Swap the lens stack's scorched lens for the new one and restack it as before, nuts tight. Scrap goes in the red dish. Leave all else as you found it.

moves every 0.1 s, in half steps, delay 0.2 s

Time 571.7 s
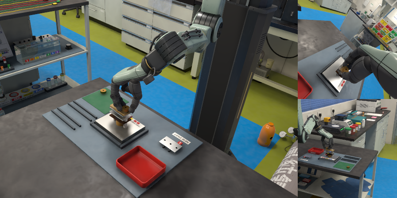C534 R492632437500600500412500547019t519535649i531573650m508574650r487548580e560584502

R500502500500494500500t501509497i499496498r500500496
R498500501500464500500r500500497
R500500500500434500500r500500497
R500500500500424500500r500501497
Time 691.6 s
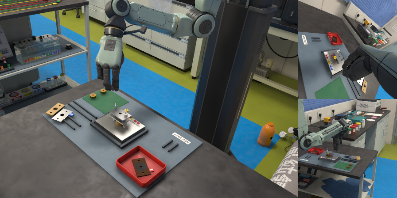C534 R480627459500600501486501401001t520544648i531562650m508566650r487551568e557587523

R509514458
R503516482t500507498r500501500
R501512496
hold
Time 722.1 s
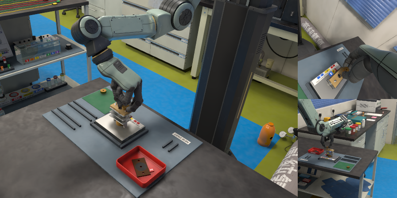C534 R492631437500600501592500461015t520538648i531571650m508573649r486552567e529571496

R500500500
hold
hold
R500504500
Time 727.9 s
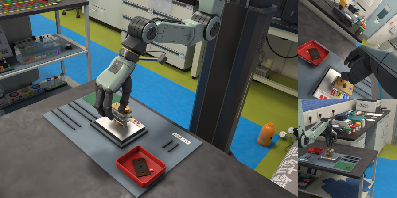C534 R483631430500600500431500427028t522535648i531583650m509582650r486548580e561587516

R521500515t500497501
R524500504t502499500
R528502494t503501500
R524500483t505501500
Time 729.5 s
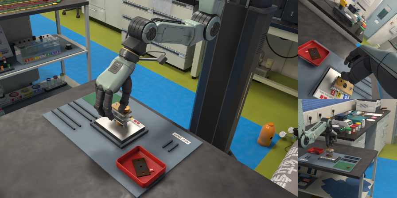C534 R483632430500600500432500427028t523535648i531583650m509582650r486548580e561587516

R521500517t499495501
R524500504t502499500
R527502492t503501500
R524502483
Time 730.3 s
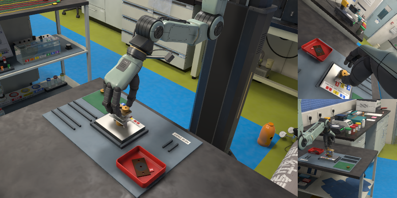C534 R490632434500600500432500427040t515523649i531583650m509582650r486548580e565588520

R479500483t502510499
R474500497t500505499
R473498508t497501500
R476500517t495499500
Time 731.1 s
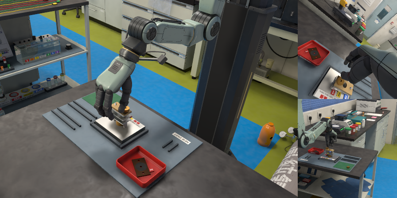C534 R483632431500600500432500427027t523536648i531583650m509582650r486548580e561587516

R521500515t499495501
R524500504t501498500
R528502494t503499500
R522500490t504500500
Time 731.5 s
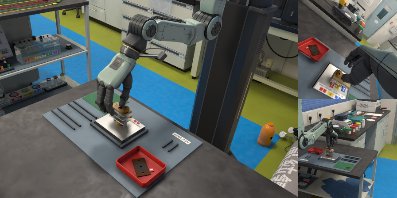C534 R484632435500600500432500427034t516530648i531583650m509582650r486548580e563587519

R512500492t506501501
Rt507504500
Rt507505500
Rt506506500
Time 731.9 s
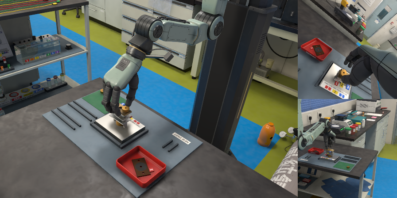C534 R489632435500600500432500427038t516525649i531583650m509582650r486548580e566588521

Rt506507500
Rt505508499
Rt504508499
Rt504509499
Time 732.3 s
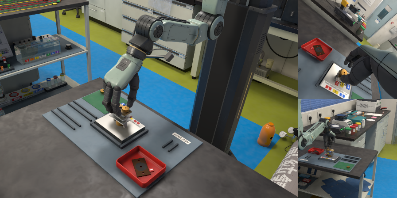C534 R489632435500600500432500427038t519525649i531583650m509582650r486548580e566588521

R503502489t503509499
R511502478t503510498
R510502470t503511498
R500500469
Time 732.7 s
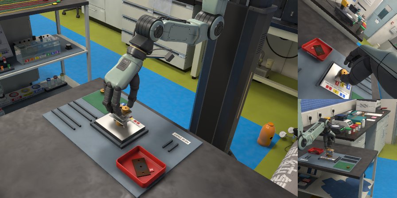C534 R490632435500600500432500427038t520526649i531583650m509582650r486548580e566588521

R486498473t499508499
R477500484t497500500
R474500497t497495501
R472498506t497493501
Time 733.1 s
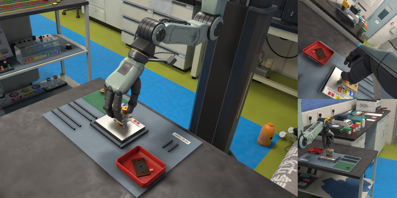C534 R491632429500600500432500427028t523535648i531583650m509582650r486548580e564587517

R475500515t497494501
R480500526t496494501
R490500530t496493501
R501502533t495491501
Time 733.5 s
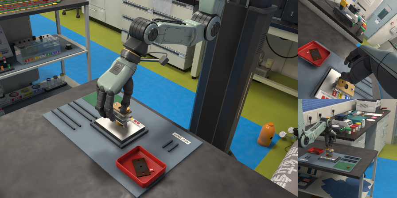C534 R485632429500600500432500427029t523534648i531583650m509582650r486548580e561587516

R514502529t495489501
R524502518t498491501
R526500505
R528500494t502500500
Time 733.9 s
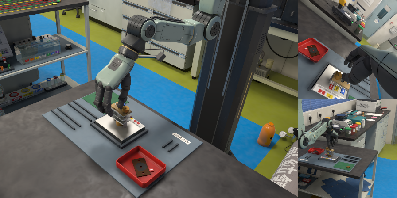C534 R483632434500600500431500427031t518532648i531583650m509582650r486548580e563587519

R526500482t503503500
R520500476t503505500
R511500472t504506499
R500500471t504508499
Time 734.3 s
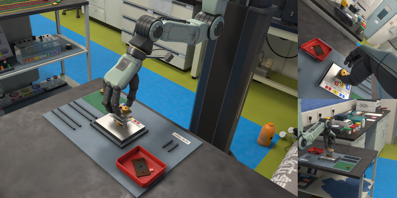C534 R489632435500600500432500427040t516524649i531583650m509582650r486548580e566588521

R489500474t503508499
R476500482t501507499
R472502495t500504500
R471500506t499502500
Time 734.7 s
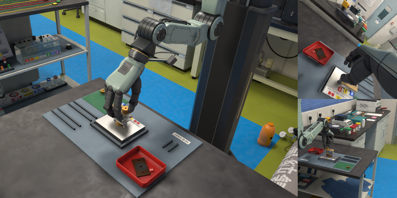C534 R490632429500600500432500427034t521530649i531583650m509582650r486548580e564587518

R474500518t496501500
R478500527t494498500
R488500530t494497500
R500502531t495494500
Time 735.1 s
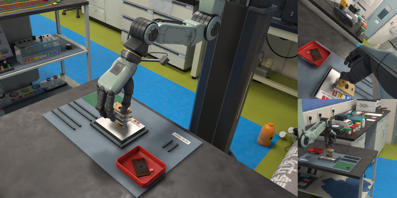C534 R484632429500600500431500427029t524535648i531583650m509582650r486548580e561587516

R512502528t495492501
R521500517t498494501
R526500505t500495501
R528502494t502498501
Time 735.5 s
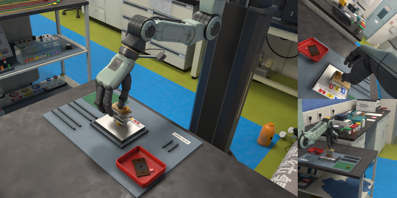C534 R484632435500600500432500427031t517532648i531583650m509582650r486548580e563587519

R522502490
R510502493t504501500
R503500497t505503500
Rt505504500
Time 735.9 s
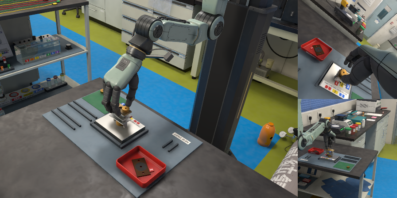C534 R489632435500600500432500427038t516526649i531583650m509582650r486548580e566588521

Rt505505499
R502502501500486500500t504506499
R508504508500464500500t503506499
R511504516500448500500t501506499
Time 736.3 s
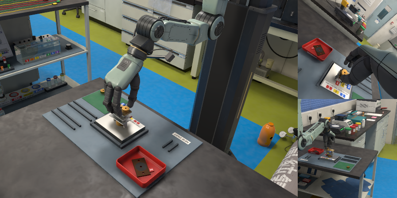C534 R490632435500600500432500427038t519525649i531583650m509582650r486548580e566588521

R511504518500442500500
R507502510499440498500t498500500
R501502504499436498500t498498500
R496500499500434500500t498498501
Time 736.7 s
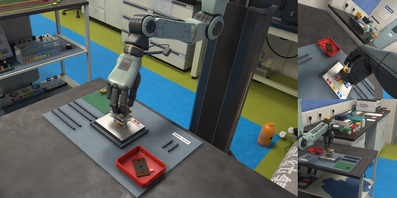C534 R492632438499600500461500408031t522532648i531583650m509582650r486548580e565588522

R496500499500430500500
R496498499499424498500
R498498499501418498500
R497498497502412499500
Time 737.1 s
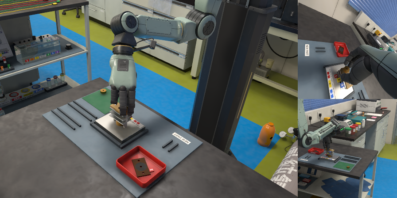C534 R492633438499600500511500401033t520530649i531583650m509582650r486548580e554586516

R499498496500430500500
R499498498501466498500
R500498500501492498500
hold
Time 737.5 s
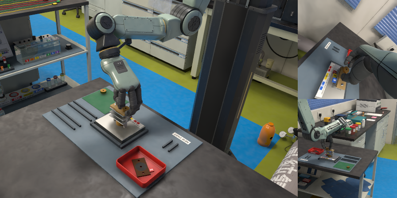C534 R492633438499600500562500421033t520530649i531583650m509582650r486548580e539579506

hold
R501500498t500505500i500496500m500497500
Rt500506500i500495500m500495500
Rt500506500i500495500
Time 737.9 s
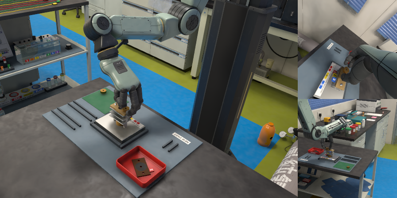C534 R492632438500600500568500426033t520530649i531583650m509582650r486548580e538578505

Rt500505500i500494500m500495500
Rt500500499i500495500m500495500
Rt500500499i500494500m500495500
Ri500494500m500495500
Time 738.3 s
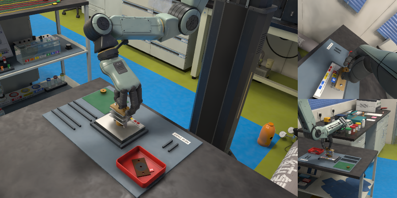C534 R492632437500600500568500426022t520536649i531576650m509577650r486548580e538578505

Ri500494500m499500500
hold
Rt500507499i499497499m500496499r500500499
Rt501512497i498495497m500493497r500500496
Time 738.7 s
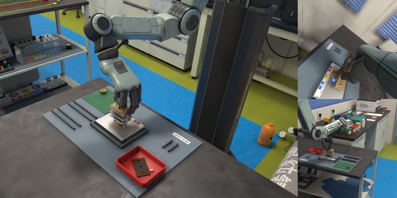C534 R492632437500600500568500426018t520535649i531570651m508573650r486548580e538578505

Rt501508498i499496498m500495498
Rt501509498i499495498m499495498r500500496
R500500500500506500500t501510497m500494498r500500497
R500500500500538500500t501511497i499494498m500494498r500500497
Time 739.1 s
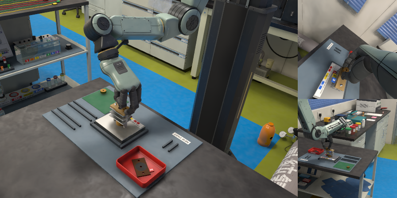C534 R492633437500600500568500426015t520537648i531569650m508573650r486548576e538578505

R500500500500574500500r500501497
R500500500501584502500t501512497m499493497r500501497
R500500500501582502500t501514496i498493497m499492496r500501497
R498500501498578501500t502516495i498492497m499491496r500501497
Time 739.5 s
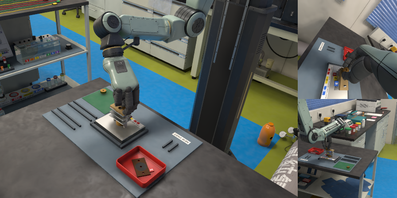C534 R492633437500600500536500407015t519537648i531569650m508573650r486549572e545582510

R498500501498572501500
R499500502501566502500r500501498
R499500502501562502500r500502499
R499500502501560502500
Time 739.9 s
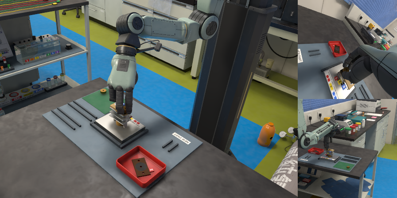C534 R492633437501600500486500401014t519538648i531569650m508573650r486550569e559587519

R501500502500558500500
R501500502500556500500
R499500502501556502500
R499500502501556502500
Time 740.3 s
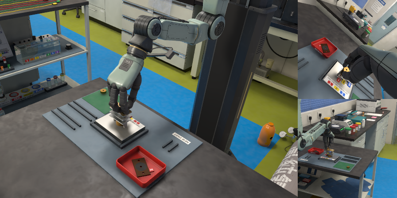C534 R492633437501600500443500418014t519538648i531569650m508573650r486552568e567588523

R501500502500556500500
R499500502502556499500
R499500502502558499500
R501500502502564499500
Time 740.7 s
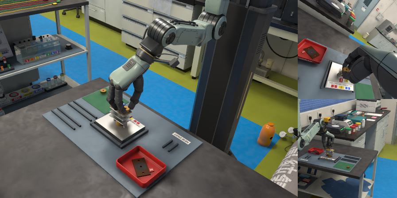C534 R492633437500600499411500454014t519538648i532569650m507573650r486552568e569588523

R501500504502566499500
R501500504502568499500
R501500504502574499500
R501500504502578499500
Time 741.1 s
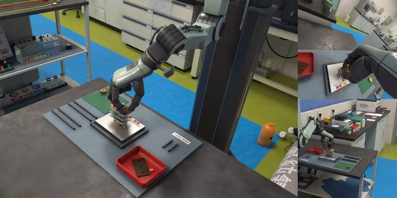C534 R492633437500600499400500494013t519538648i532569650m507572649r486552568e566587516

R501500504502558499500
R501498504501526498500
R501498504501506498500
Rt504514496i497491497
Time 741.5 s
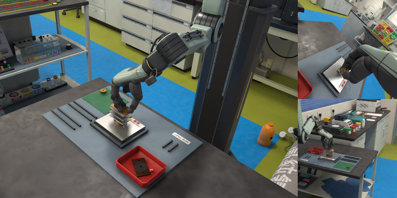C534 R492633437499600500411499546013t518538648i532569650m507572649r486552568e561584503

hold
Rt502507499i499496499m500496499
R503498503t499500500i501500500m500501500
R505498503499500498500
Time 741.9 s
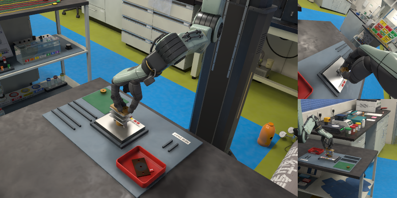C534 R491633437499600500412499547014t519538648i531570650m507572649r486552568e560584502

R504500501t500500499i500500499m500501500
Rt500499499i499500499
R502502499t500498500i499501500m500502500
R502502501500478500500t500495501i499505500m500507500r500499501
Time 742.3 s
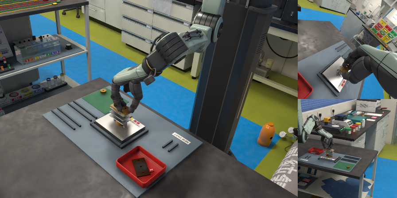C534 R492632437499600500412500548016t518537648i533572650m507573650r486552568e560584502

R502502501500444500500t501495501i499509500m500508500r500498505
R501500502499424498500i499509499r500497508
R501498502500424500500t501499500i499505500m501501500r500498508
R500498500498430501500i500501500r500499506
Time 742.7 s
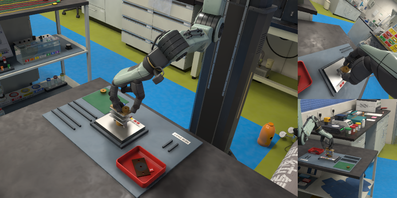C534 R492633437500600500404500529027t519533648i531577650m507579650r486551570e563585508

R500500500498434501500i500499500
R500500500498436501500i500498500r500500502
R500498500498440501500
R500498500498442501500
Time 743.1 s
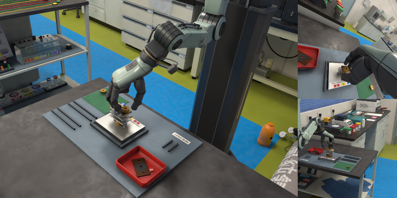C534 R492633437500600501405501470030t519532648i531582650m508581650r487549579e568588519

R500500500498442501500
R498500501498444501500
R498500501498444501500
R498500501500444500500
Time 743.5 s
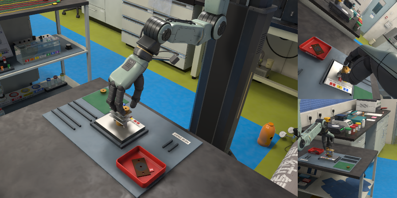C534 R492633438500600501427500431030t519532648i531580650m508581650r486549579e569588524

R500500500499444498500
R498498501499442498500
R498500501500438500500
R498500501500436500500
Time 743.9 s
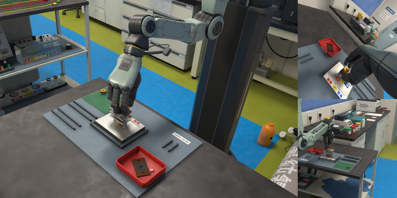C534 R492633437500600500463500407030t519532648i531580650m508581650r486549579e565588522

R498500501500432500500
R498500501502426499500
R500500500501422498500
R498500501499440498500
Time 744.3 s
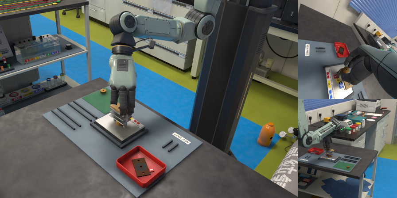C534 R492633438499600500513500401030t519532648i531580650m508581650r486549579e555586517

hold
R501500502502494499500
R502498501
Rt500499500
